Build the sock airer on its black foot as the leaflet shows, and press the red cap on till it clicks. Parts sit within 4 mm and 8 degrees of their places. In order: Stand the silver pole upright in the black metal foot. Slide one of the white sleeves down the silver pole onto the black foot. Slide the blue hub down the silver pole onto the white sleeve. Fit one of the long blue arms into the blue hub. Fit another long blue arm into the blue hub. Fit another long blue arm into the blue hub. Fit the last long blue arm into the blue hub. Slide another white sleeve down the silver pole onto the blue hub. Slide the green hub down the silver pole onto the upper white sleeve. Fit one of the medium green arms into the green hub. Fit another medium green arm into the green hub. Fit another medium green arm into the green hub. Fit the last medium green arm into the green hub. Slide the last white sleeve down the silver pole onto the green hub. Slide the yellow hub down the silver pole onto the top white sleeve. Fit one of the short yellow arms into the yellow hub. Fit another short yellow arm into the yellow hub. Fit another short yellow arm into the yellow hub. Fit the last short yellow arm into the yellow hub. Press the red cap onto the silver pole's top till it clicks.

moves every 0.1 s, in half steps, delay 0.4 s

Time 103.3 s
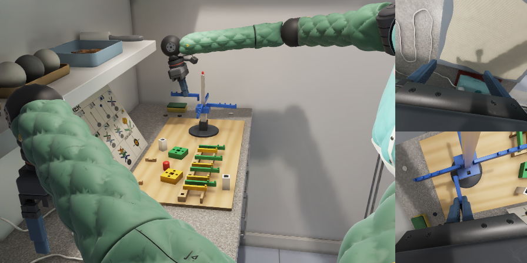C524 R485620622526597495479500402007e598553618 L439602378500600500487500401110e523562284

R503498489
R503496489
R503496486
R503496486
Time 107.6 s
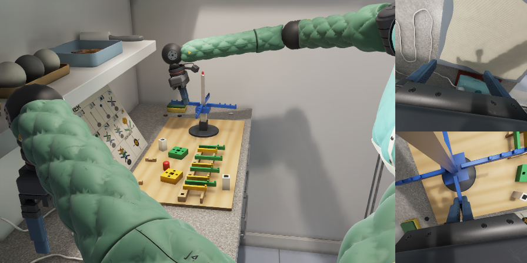C524 R486626614524597495480500402007e599556618 L439602378500600500487500401110e523562284

R503496497
R504496501500508500500
R504496504500514500500
R503496506500514500500
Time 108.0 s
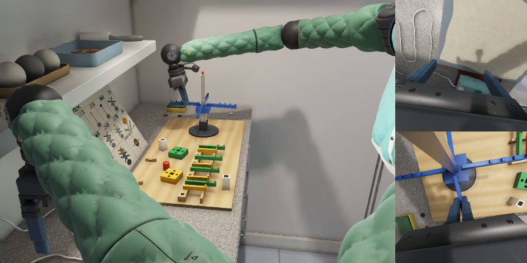C524 R485626613525597498491500400007e598556618 L439602378500600500487500401110e523562284

R503496503500512500500
hold
R501494499501502501500
R501494499
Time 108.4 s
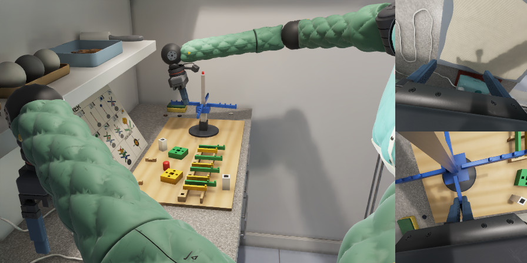C524 R485626614525597496485500401007e599556618 L439602378500600500487500401110e523562284

hold
hold
hold
hold
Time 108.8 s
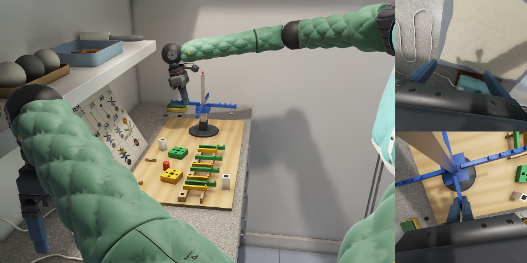C524 R485626614524597495481500402007e599556618 L439602378500600500487500401110e523562284

hold
R503496497500500500513
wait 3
R501490499
R500478497
R501466490
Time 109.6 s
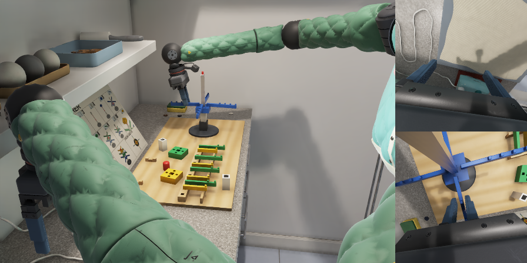C524 R485626614524597495481500402020e599556618 L439602378500600500487500401110e523562284

R504460476499500499500
R508462460500500497500
R510472446500498494500
R516480429498498493520
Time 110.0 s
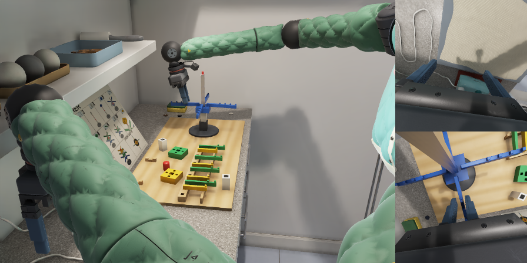C524 R485624614524597495481500402020e599555618 L439602379500600500487500401110e523562284

R520484411498498493500
R526486395498496493500
R531490385498496490500
R532492381497496489500e466512486
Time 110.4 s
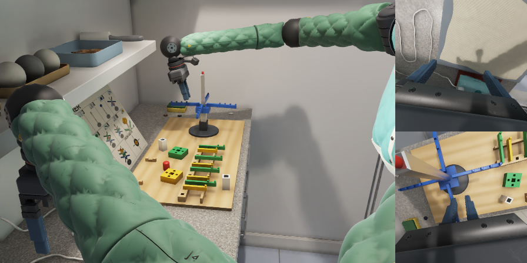C524 R487617605527596495482500402020e599554618 L439602378500600500487500401110e523562284

R532494381497496489500
R532494381498496490500
R532496381498496490500
R532496383497498489500
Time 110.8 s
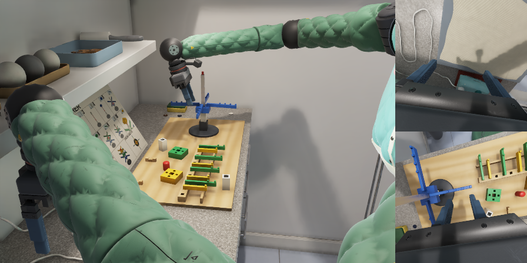C524 R492616582533594495484500401040e598555618 L439602378500600500487500401110e523562284

R532498381496498490500e447522474
R531502385498496490500e443504476
R532506383498496490500e434504470
R531514385498496490500e436520466
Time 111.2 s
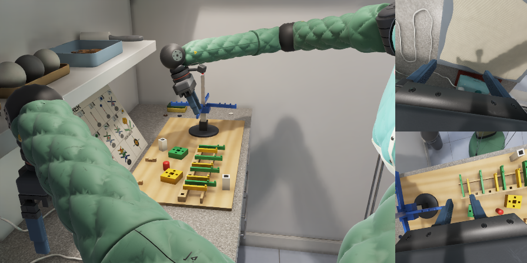C524 R498615560539592496487501401040e593558615 L439602378500600500487500401110e523562284

R529524389497496489500e436524463
R529532395498496490500e429512459
R529540398498498490500e430520455
R525546408497498492500
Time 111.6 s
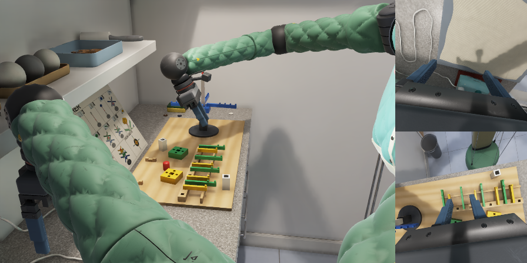C524 R506617532547588496490500401040e583559611 L439602378500600500487500401110e523561284

R523552422498498493500
R519552443500498494500
R515548456499498496500
R511540472
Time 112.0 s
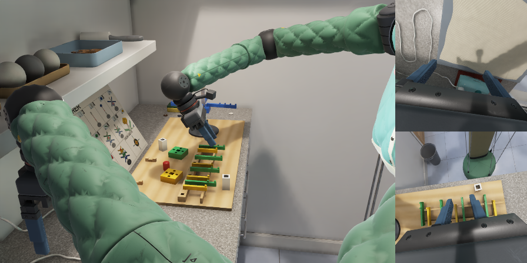C524 R511625510554584496493500400040e571562604 L438602378500600500487500401110e523562284

R505530486
R503516497
R503506500500500500500
hold
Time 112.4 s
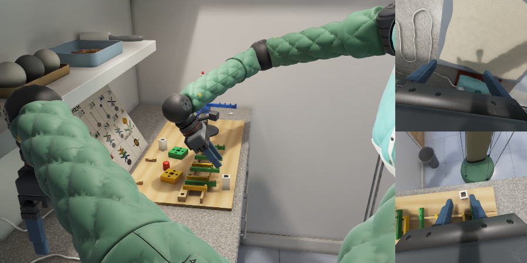C524 R515636497557582497494500400040e564571596 L438602378500600500487500401110e523562284

hold
hold
hold
R503498503
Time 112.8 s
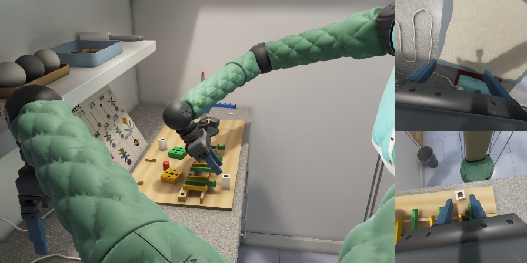C524 R515640496557582497494500400040e563573595 L439602378500600500487500401110e523562284

R501498504
R501498504
hold
hold
R503498500
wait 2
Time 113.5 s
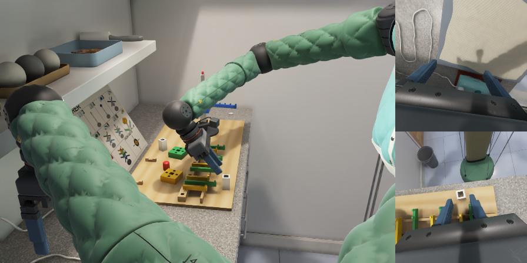C524 R515640497557582497494500400040e563573595 L438602378500600500487500401110e523562284

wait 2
R513510501
R523524500
R528536500
R527540498
R521536498
R511524500500500500460
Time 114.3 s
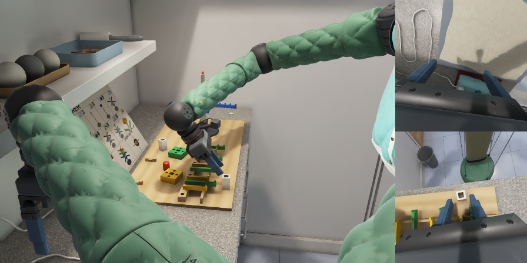C524 R517642497557582497494500400040e564574595 L438602378500600500487500401110e523562284

R506512500
R503502500
hold
R503496500
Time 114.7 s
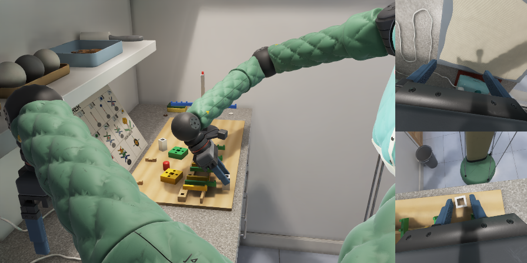C524 R521650497557582497494500400040e566578596 L439602378500600500487500401110e523562284

R501484501
R501468504
R503452514500506500500e502476510
R505440527500510500500e515468522
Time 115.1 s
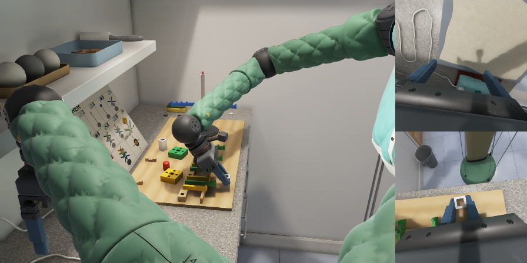C524 R521651497557582497494500400023e567578595 L438602378500600500487500401110e523562284

R506434545500516500500e530464532
R507438559500522500500e543464539
R507440579500528500500
R506442592500534500500
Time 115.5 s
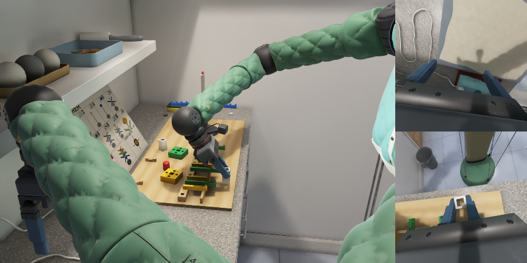C524 R521644499557582495492500400023e567575597 L438602378500600500487500401110e523561284

R507442605500538500500
R509444606500538500500
R507444607500540500500
R506444606500540500500e583452533
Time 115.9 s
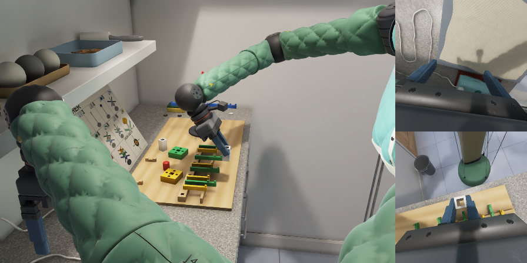C524 R522631513555582485474500403023e579566607 L439602378500600500487500401110e523562284

R506444606501540499500e575454526
R503442606500540500500e572460520
R500442606500540500500e568464516
R499440608500540500500
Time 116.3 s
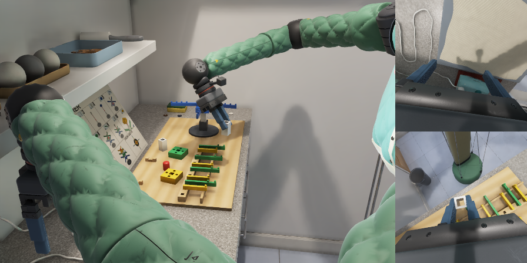C524 R523619536548582469446499416023e601555619 L439602378500600500487500401110e523562284

R496440610500542500500
R493442605500540500500
R491442608501540499500
R486442606501540499500
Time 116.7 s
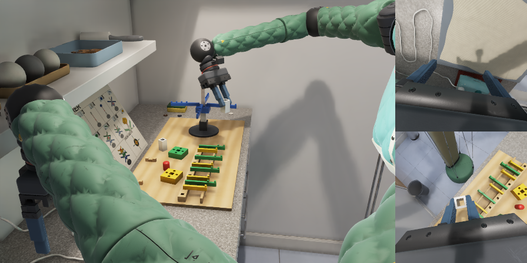C524 R523608557538582457426500433023e621545624 L439602378500600500487500401110e523562284

R481442606500540500500
R475442607501540501500
R465446602501540501500
R456454591501540501500
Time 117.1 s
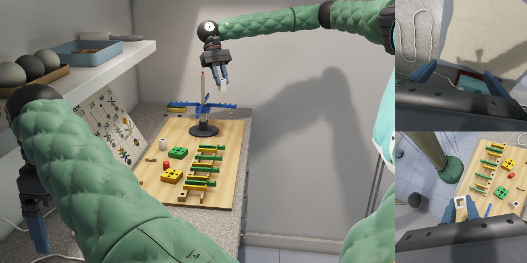C524 R521595585522582447407500462023e634538626 L439602378500600500487500401110e523562284

R452468573500536500500
R454482550500528500500
R458494532503522500500
R464500520503518500500
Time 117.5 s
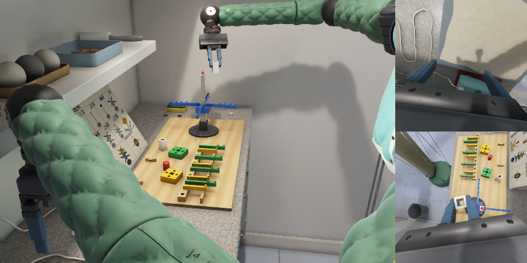C524 R515584605507582443401500488023e639535626 L439602378500600500487500401110e523562284

R476502505501512501500
R489502495
R498500490
R501496493500500500500
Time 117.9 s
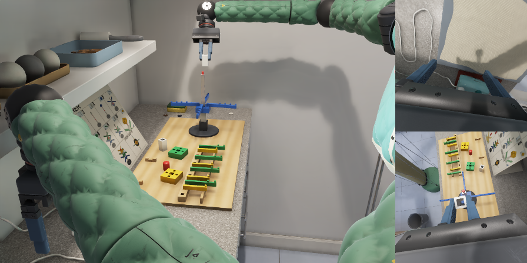C524 R505580619494582443401500511023e634537626 L438602379500600500487500401110e523562284

hold
hold
hold
hold
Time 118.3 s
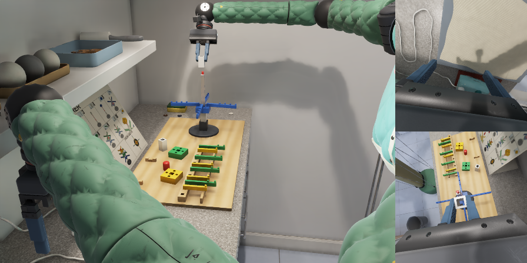C524 R501581619491582444401500516023e632537626 L439602378500600500487500401110e523562284

R503496494
hold
R503494494
hold
hold
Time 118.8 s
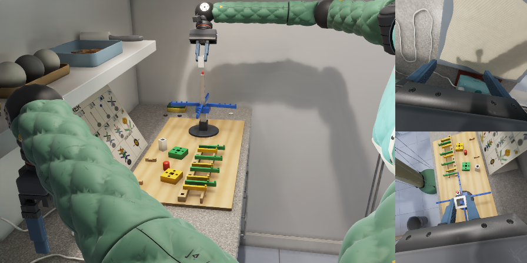C524 R501581619491582443401500516023e632537626 L438602378500600500487500401110e523562284

hold
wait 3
R504496482
R505498466
R506502456
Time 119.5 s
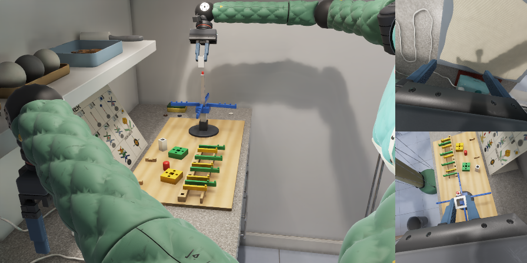C524 R501581618491582443401500516023e632537626 L439602378500600500487500401110e523562284

R508506455e492500500
R505514472e486500500
R503520489
R503518497
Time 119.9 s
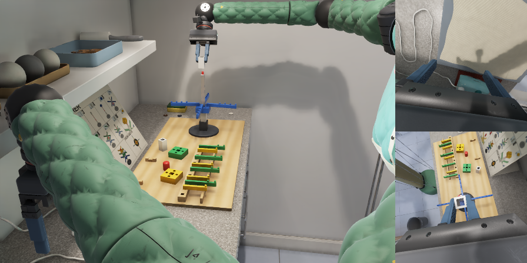C524 R502582614491582444401500516023e633537626 L439602378500600500487500401110e523562284

R501512499
R503508497
R503506497
hold
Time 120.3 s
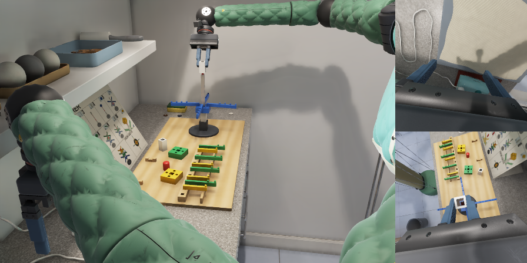C524 R502585609491582443401500516023e634536626 L439602378500600500487500401110e523562284

hold
hold
R503514497
R503538497
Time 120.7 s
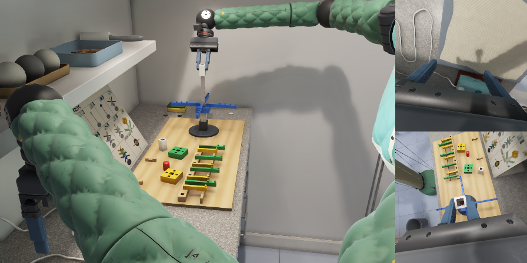C524 R502588610491582443401500516023e634537626 L439602379500600500487500401110e523562284

R503566497
R503584497
R503594497
R503592497
R504572499
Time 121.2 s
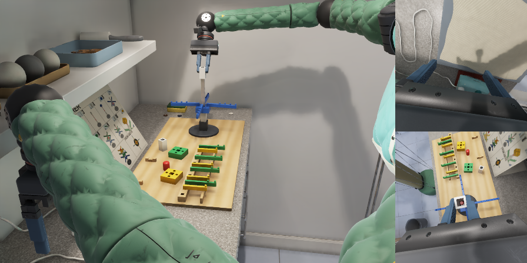C524 R502591609491582443401500516023e634537626 L439602378500600500487500401110e523562284

R503548497500500500500
R503530497
R503518497
hold
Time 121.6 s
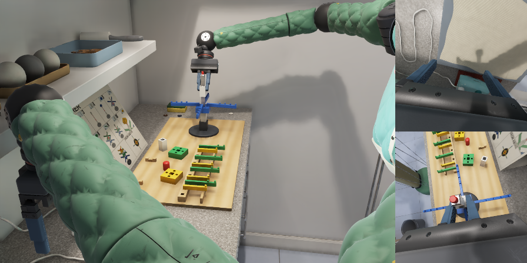C524 R502613609491582443401500516023e632541625 L438602379500600500487500401110e523562284

R501498499
hold
hold
R503498497500500500513
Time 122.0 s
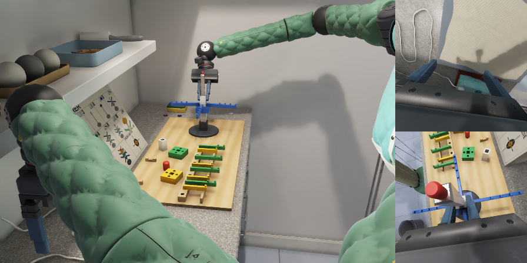C524 R502621609491582443401500516023e630543625 L439602378500600500487500401110e523562284

hold
hold
hold
R503490500
R504480504
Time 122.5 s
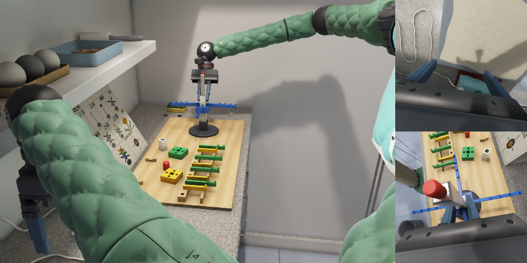C524 R502621609491581443401500516029e630543625 L439602378500600500487500401110e523562284

R501462504501504501500
R499442499501510501500
R496426487500518500500
R491418478501526499500
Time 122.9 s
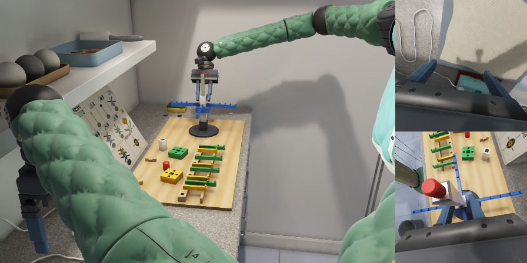C524 R502621610491581443401500516036e630543625 L438602379500600500487500401110e523562284

R485422461503536500536
R478434440503546500500
R473452424501556499500
R470472410501560499500
